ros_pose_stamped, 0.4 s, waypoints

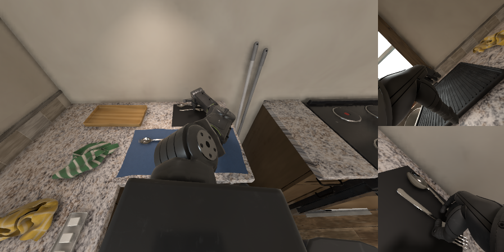R 76 -829 931, 0 0 -100, 12 -99 0, 9, tips 14 24 90, 15 54 92, 5 37 62, -8 34 55, -18 33 50. L 418 229 1023, 53 -1 -85, -85 0 -53, 81, tips 13 10 103, 18 -89 104, 3 -90 105, -11 -90 102, -24 -88 86. Base. Head -86 46. Camera 56 -82 1513, 5 -69 -72, -100 -7 0
right_pose: {position: {x: 0.0763, y: -0.8288, z: 0.9314}, orientation: {x: 0.998, y: 0.058, z: 0.000, w: 0.002}}
right_gripper: {position: 0.0087}
right_thumb: {thumb_x: 0.0143, thumb_y: 0.0242, thumb_z: 0.0902}
right_index: {index_x: 0.0147, index_y: 0.0545, index_z: 0.0917}
right_middle: {middle_x: 0.0054, middle_y: 0.0365, middle_z: 0.0624}
right_ring: {ring_x: -0.0079, ring_y: 0.0340, ring_z: 0.0551}
right_little: {little_x: -0.0178, little_y: 0.0332, little_z: 0.0498}
left_pose: {position: {x: 0.4180, y: 0.2288, z: 1.0233}, orientation: {x: -0.680, y: 0.680, z: -0.195, w: 0.191}}
left_gripper: {position: 0.0806}
left_thumb: {thumb_x: 0.0127, thumb_y: 0.0103, thumb_z: 0.1033}
left_index: {index_x: 0.0177, index_y: -0.0890, index_z: 0.1043}
left_middle: {middle_x: 0.0033, middle_y: -0.0895, middle_z: 0.1053}
left_ring: {ring_x: -0.0105, ring_y: -0.0901, ring_z: 0.1021}
left_little: {little_x: -0.0236, little_y: -0.0879, little_z: 0.0857}
base: {forward: 0.0000, left: 0.0000, turn_left: 0.000}
head: {pan: -1.498, tilt: 0.801}

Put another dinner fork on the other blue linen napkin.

right_pose: {position: {x: 0.0763, y: -0.8292, z: 0.9205}, orientation: {x: 0.998, y: 0.058, z: 0.000, w: 0.004}}
right_thumb: {thumb_x: 0.0143, thumb_y: 0.0243, thumb_z: 0.0902}
right_index: {index_x: 0.0147, index_y: 0.0545, index_z: 0.0909}
right_middle: {middle_x: 0.0054, middle_y: 0.0366, middle_z: 0.0625}
right_ring: {ring_x: -0.0079, ring_y: 0.0340, ring_z: 0.0552}
right_little: {little_x: -0.0173, little_y: 0.0331, little_z: 0.0497}
left_pose: {position: {x: 0.4178, y: 0.2291, z: 1.0232}, orientation: {x: -0.681, y: 0.680, z: -0.195, w: 0.191}}
base: {forward: -0.0001, left: 0.0000, turn_left: 0.000}
